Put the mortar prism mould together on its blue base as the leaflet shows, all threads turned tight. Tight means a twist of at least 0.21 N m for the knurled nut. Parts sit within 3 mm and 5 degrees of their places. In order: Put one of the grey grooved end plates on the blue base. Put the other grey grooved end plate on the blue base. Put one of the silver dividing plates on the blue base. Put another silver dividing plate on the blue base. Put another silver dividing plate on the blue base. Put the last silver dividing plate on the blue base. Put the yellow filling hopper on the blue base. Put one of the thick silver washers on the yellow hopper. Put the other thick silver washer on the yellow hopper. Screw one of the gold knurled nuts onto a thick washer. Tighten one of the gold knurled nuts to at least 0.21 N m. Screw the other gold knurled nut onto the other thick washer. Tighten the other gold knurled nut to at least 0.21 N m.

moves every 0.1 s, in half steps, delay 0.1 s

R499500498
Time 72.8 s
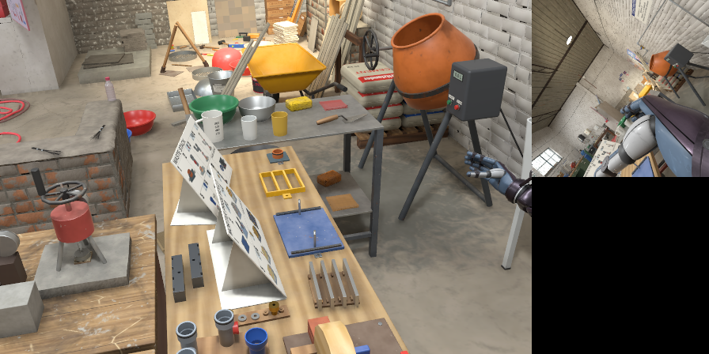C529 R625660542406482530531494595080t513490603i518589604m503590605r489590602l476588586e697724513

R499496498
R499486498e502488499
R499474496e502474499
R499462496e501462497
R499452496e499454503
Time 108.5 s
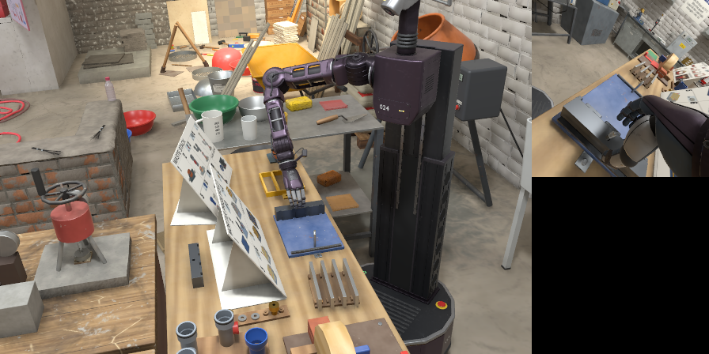C529 R515737638504600508527506404050t513508604i518571605m503570605r490571602l477572591e502650705

R460416499504530500500
R451436497506536500500
R445450497506538502500
R443454496504540502500
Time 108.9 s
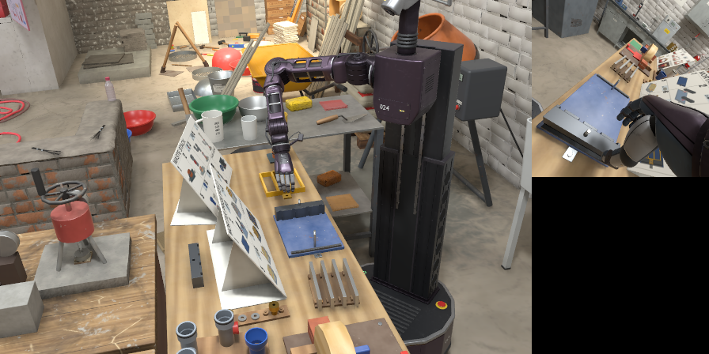C529 R505720638505599510503510400050t513508604i518571605m503570605r490571602l477572591e504643715

R445456497504542502500
R445454497506540502500
R443454496506540502500
R443454496506540502500
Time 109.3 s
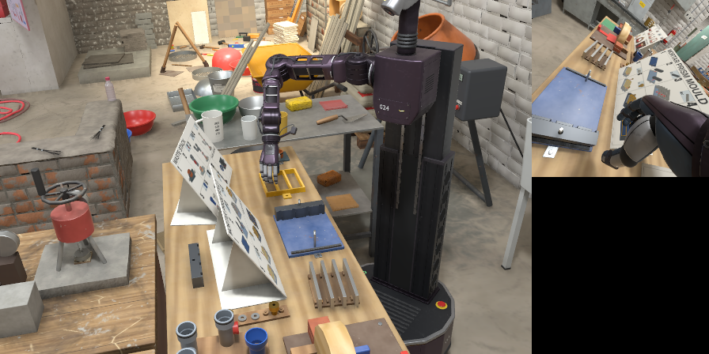C529 R493711637508599511475513404050t513508604i518571605m503570605r490571602l477572591e504641716

R443454496506542502500
R443454496506540502500
R444454499506540502500
R445454497505540504500
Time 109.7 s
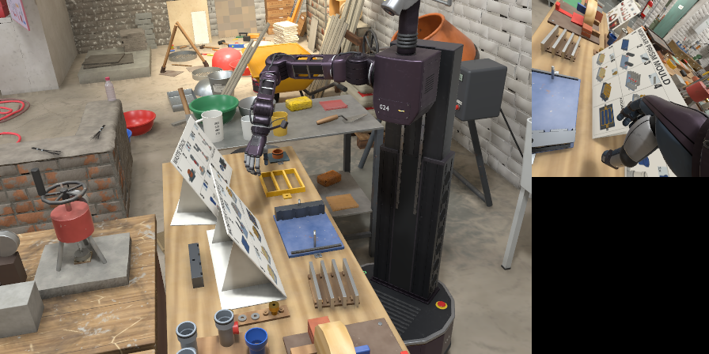C529 R482702637510599512449516416050t513508604i518571605m503570605r490571602l477572591e504639715

R444454499505540504500
R443454496506540502500e489484478
R445454497506540502500e489482474
R445456497506540502500e490484472
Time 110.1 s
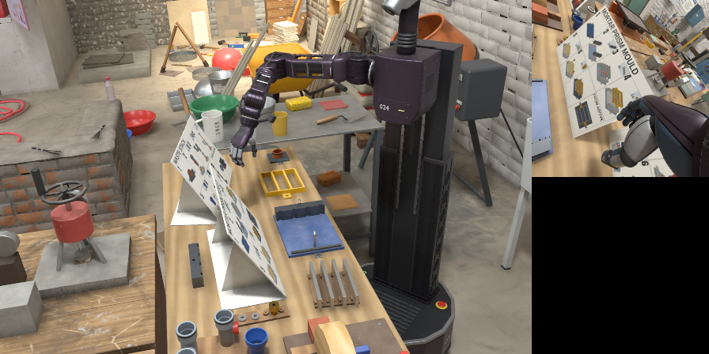C529 R471694637512599512429517431050t513508604i518571605m503570605r490571602l477572591e503637712

R451462497506536502500
R456464497503532503500
R464470498503526503500
R472474499504520502500
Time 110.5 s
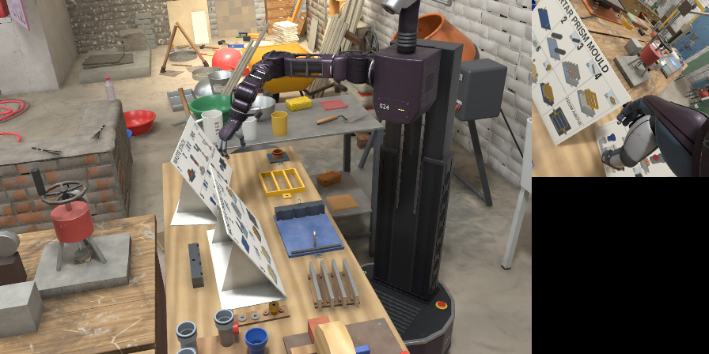C529 R460686636514598512414518453050t513508604i518571605m503570605r490571602l477572591e500634705

R483482500502514501500
hold
hold
hold
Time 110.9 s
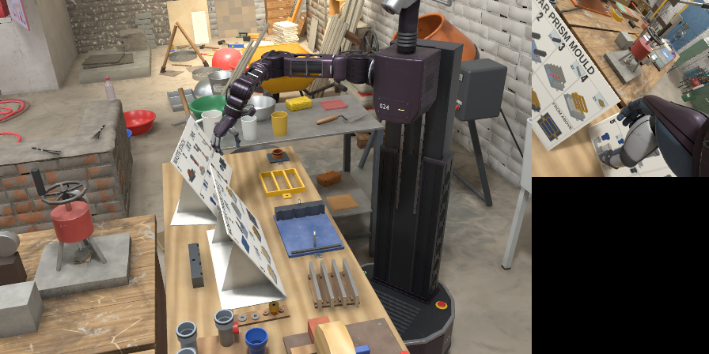C529 R458684636514598512411518459050t513508604i518571605m503570605r490571602l477572591e500634704

hold
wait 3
B501500501
B507499504
B517499510
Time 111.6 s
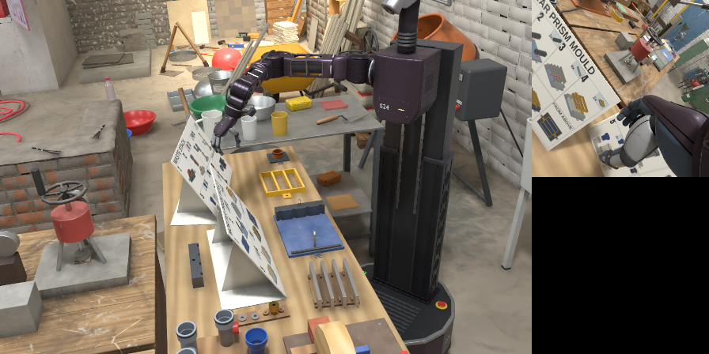C529 R458684636514598512411518458050t513508604i518571605m503570605r490571602l477572591e500634703

B530498517
B542497524
B552496530
B559496534
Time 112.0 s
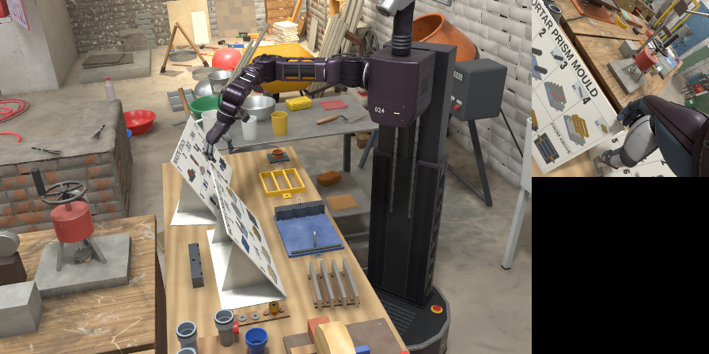C529 R451684618513598512413518454050t513508604i518571605m503570605r490571602l477572591e491634690

B563497537
B566497539
B566497539
B564496537
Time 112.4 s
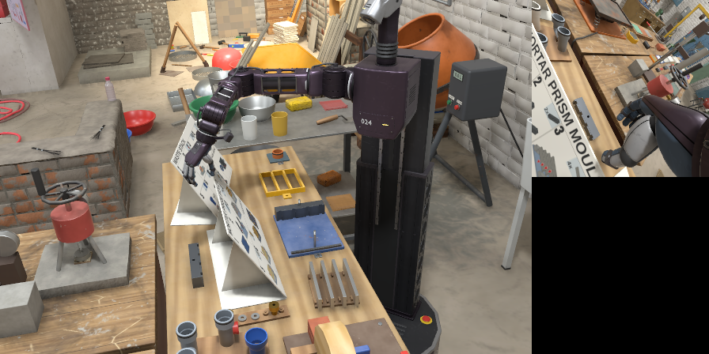C529 R440684581512598514419518445050t513508604i518571605m503570605r490571602l477572591e473634658

B560496535
R502500501 B551497531
B543497526
B533498519
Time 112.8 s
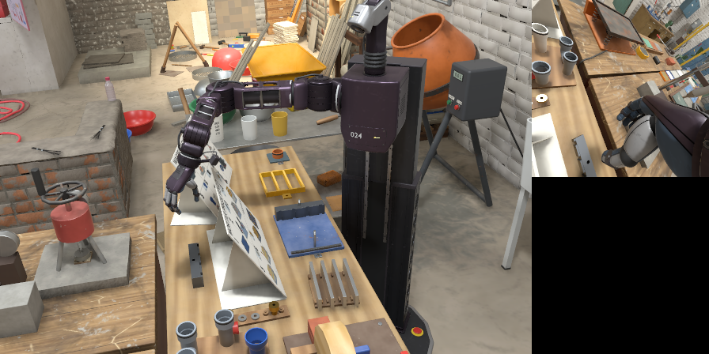C529 R434685546511598515424518437050t513508604i518571605m503570605r490571602l477572591e459634625

B521498512
B509499505
hold
hold
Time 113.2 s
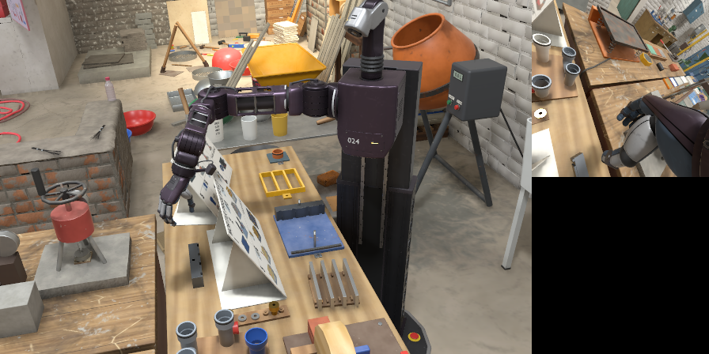C529 R433684535510598516426518435050t513508604i518571605m503570605r490571602l477572591e454634612

hold
hold
hold
hold
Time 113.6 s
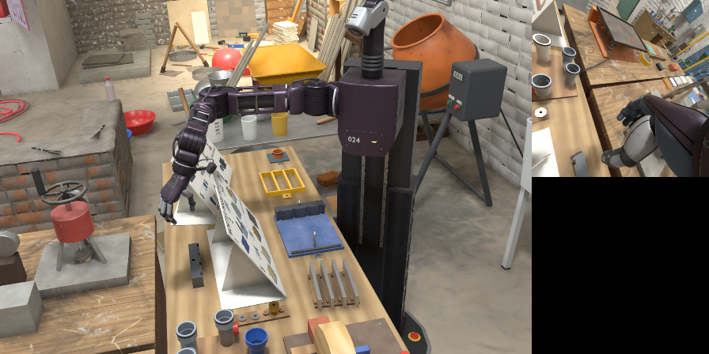C529 R433684536510598515426518435050t513508604i518571605m503570605r490571602l477572591e454634612

hold
hold
R502512514502506497500
R497528529503512493500
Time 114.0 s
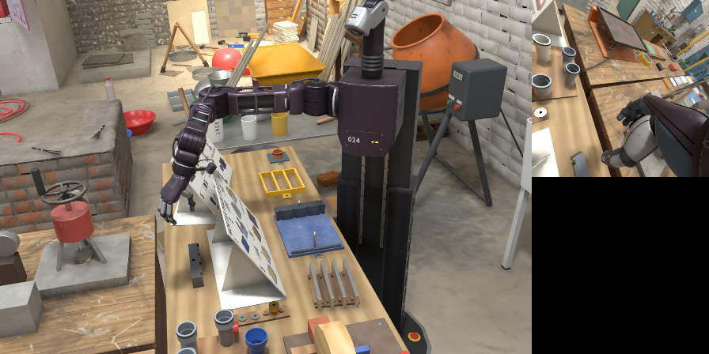C529 R433685537511598516426519436050t513508604i518571605m503570605r490571602l477572591e454634612

R494546546507520488500
R493558556507526485500
R493568566508530483500
R492572573509532482500
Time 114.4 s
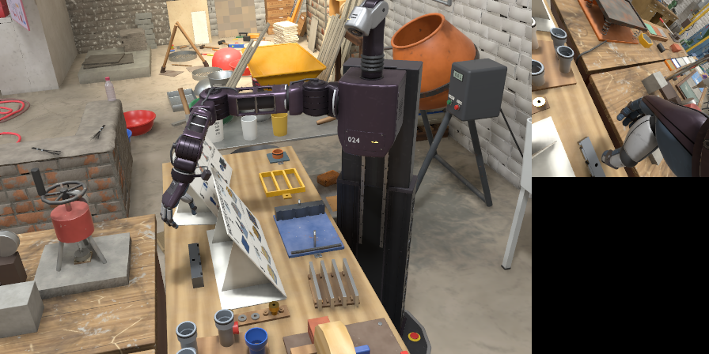C529 R431696547524596517418529450050t513508604i518571605m503570605r490571602l477572591e454637618

R491574575511532480500
R491576575511532480500
R491580569509530482500
R493584563508528483500
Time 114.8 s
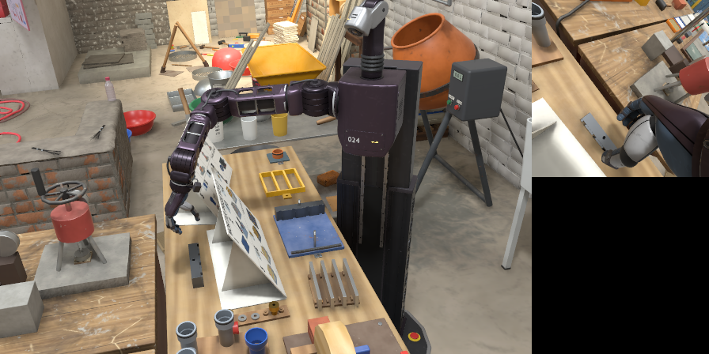C529 R430712562540590517415543471050t513508604i518571605m503570605r490571602l477572591e454640623

R495586547507522488500
R498584532505514494500
R500578516502508497500
R502566507e500522472
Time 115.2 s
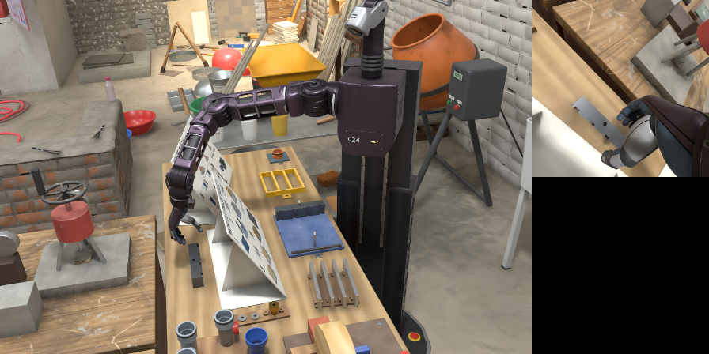C529 R429729569548586515415550483050t513508604i518571605m503570605r490571602l477572591e455645620

R502550501e500516472
R500536500
R503520500
hold
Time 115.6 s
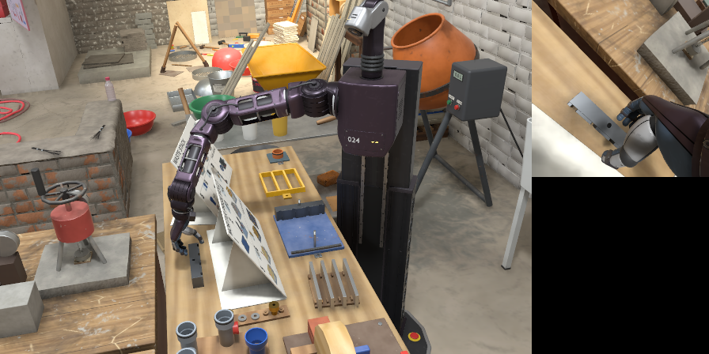C529 R429737570548586515415550483050t513508604i518571605m503570605r490571602l477572591e455647616

hold
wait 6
R501498498
Re499490492
Re497484485
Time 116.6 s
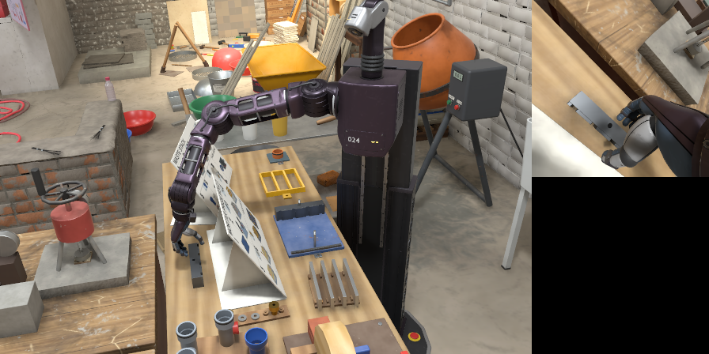C529 R429737570548587515415550483050t513508604i518571605m503570605r490571602l477572591e455648616

Re496480479
Re498482483
Re498482480
Re499480479
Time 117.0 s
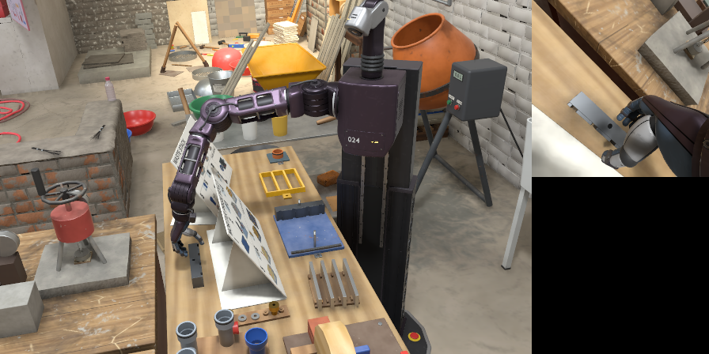C529 R429737569548587515415550483050t513508604i518571605m503570605r490571602l477572591e454644613

hold
Re500490490
R503498502
hold
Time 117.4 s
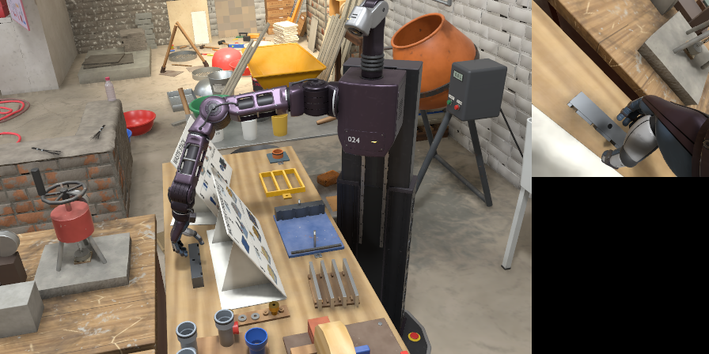C529 R429737569548587515415550483050t513508604i518571605m503570605r490571602l477572591e454641610

hold
hold
R501512498
R500528497e503528487
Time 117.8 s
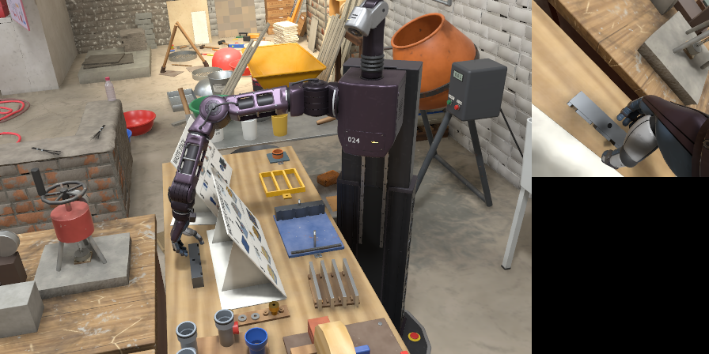C529 R429737570548587515415550483050t513508604i518571605m503570605r490571602l477572591e454641610

R500542497e505540484
R503548500e505548484
R503548500500500500500e508546483
R503542500e508542486
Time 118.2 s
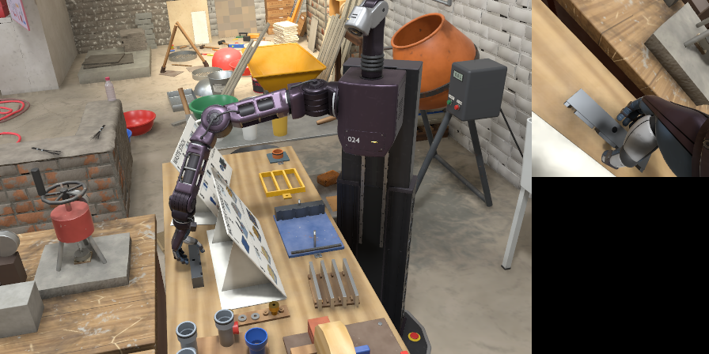C529 R429747569548586515415550483050t513508604i518571605m503570605r490571602l477572591e455649606

R503532500e507532488
R503524500e506526489
R503512500
hold
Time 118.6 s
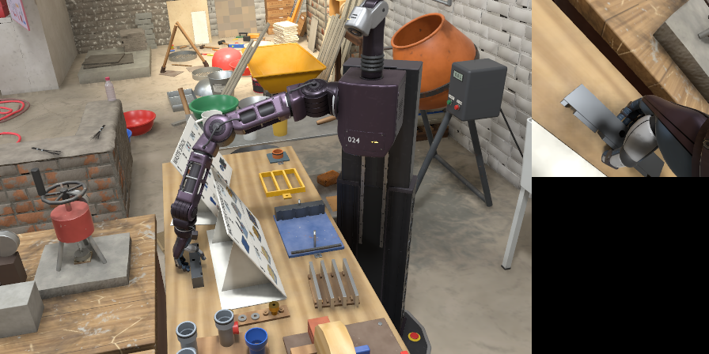C529 R428752569548586515415550483049t513508604i518569605m503570605r490571602l477572591e457654604

hold
Rt500505500i500495501m500495500r500495500l499494500
hold
Rt500505500i500495500m500495500r500495500l500494500
Rt500499500i500494500m500495500r500495500l500494500
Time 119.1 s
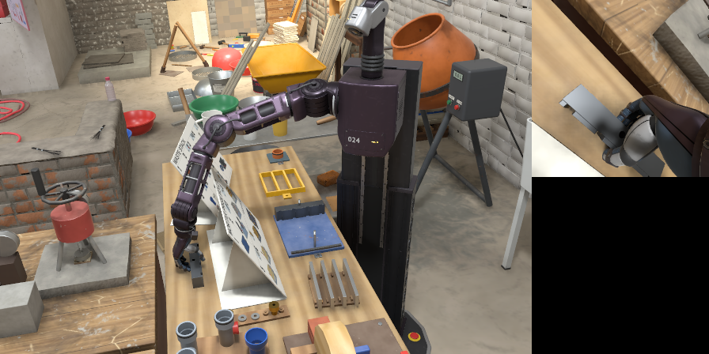C529 R428752569548586515415550483042t513511604i518565606m503567606r490567602l477567591e457654604

Rt500499500i500499500m500495500r500495500l500494500
Rt500508499i499495499m500498499r500494500
Rt502528494i499486497m501493498
Rt502526494
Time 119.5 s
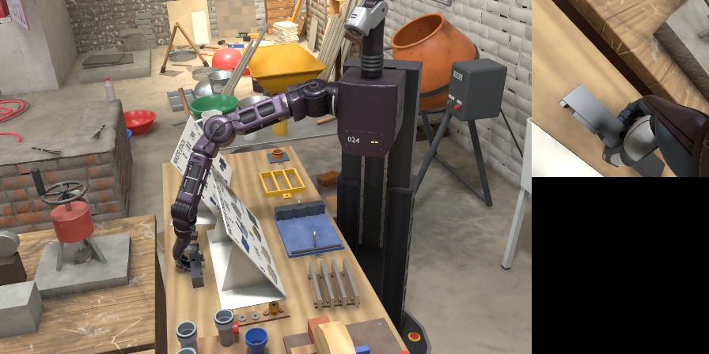C529 R428753569548586515415550483039t513512604i518564605m503564605r490561602l477561591e457654604

R504496501t502526494i500485497m500491498r500496499l500498500
R503494500t502526493i500484496m500490497r500495499
R503488500t502526493i500483496m500489497
R503482500t502527493i499482496
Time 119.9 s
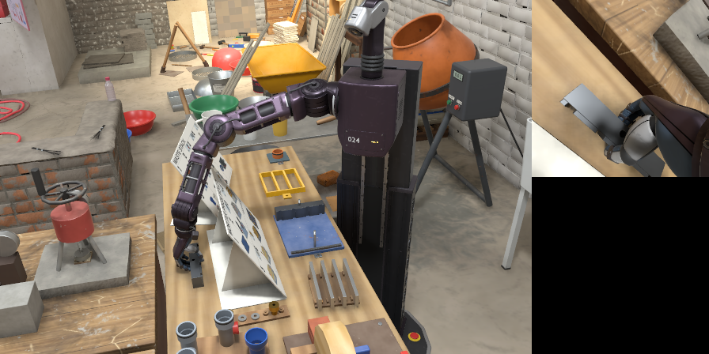C529 R429752569548587515415550483035t513515604i518563605m503564605r489562602l477559591e456653605

R504476501t502527492i499481495r501494499
R506470502e495488519
R504462501t502528490i499477494m501486496r501492498l500497500e496484525
R504456501t502529489i499476493m501485496l500498500
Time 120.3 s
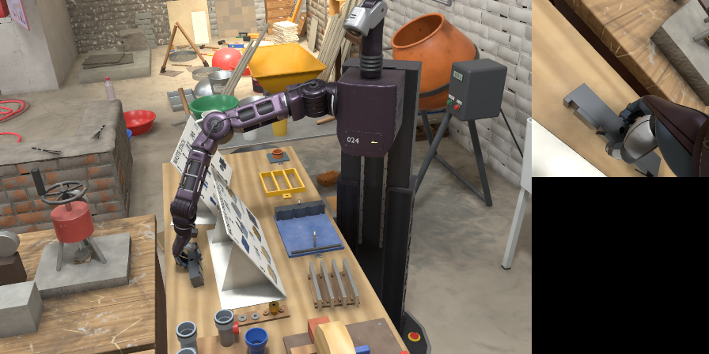C529 R428750569548587515415550483030t513520604i518563605m503563605r490562602l477559591e456652607

R503456500
R506466502t503523488i500482494m500490497r500497500l500498500
R502484501t502513494i500489497m500495500r500499500
R502494501t499482508i501507503m499506504r499502501l500499500
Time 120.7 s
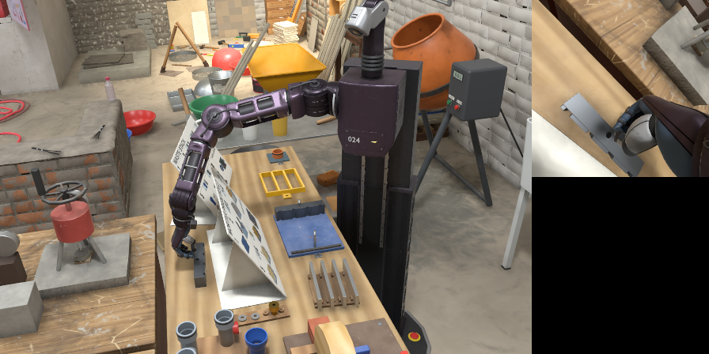C529 R429742569548587515415550483000t514542597i517547603m504548601r490554601l477556591e455648611

Rt499488508i501502503m499502504r499498501l500495500
R503498500t499492505i500500501m500499502
Rt500502501i500496500r500496500l500495500
Rt500502500i500498500m500499500r500498500l500499500
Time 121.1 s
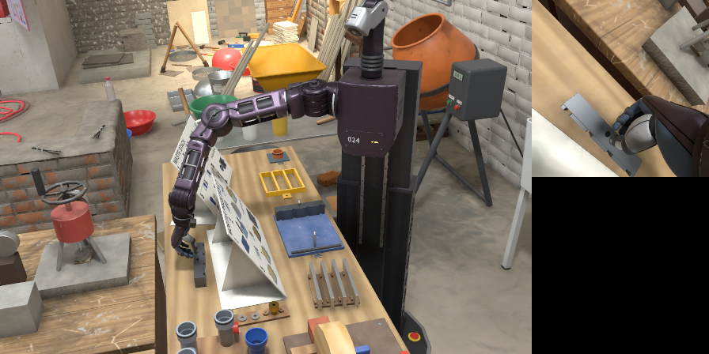C529 R429741569548586515415550483005t513531604i518549605m503549605r489553602l477551591e455647611

Rt500484500i500515500m500515500r500511500l500512500
Rt500476500i500522500m500518500r500515501l500520500
Rm500516500l500516501
Rm500510500r500509500l500509500
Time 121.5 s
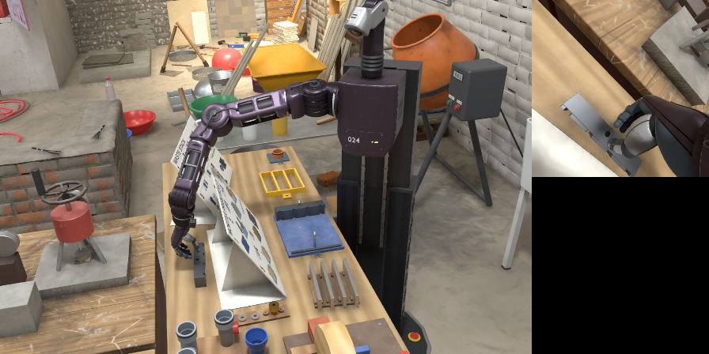C529 R429742569548586515415550483027t513520605i518560606m503560605r489561602l477561592e455648611

Rl500504499
Rl500502499
hold
hold
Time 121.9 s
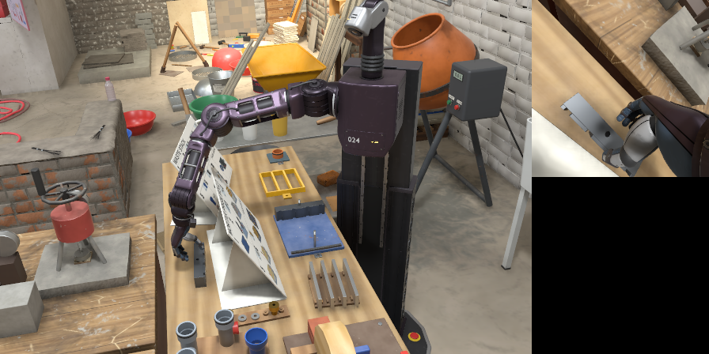C529 R429742569548586515415550483048t513509604i518569605m503569605r489570602l477571591e455648611

R507498501500502503500
R512500502499504507500
R516502503500508510500
R519504505498508512500
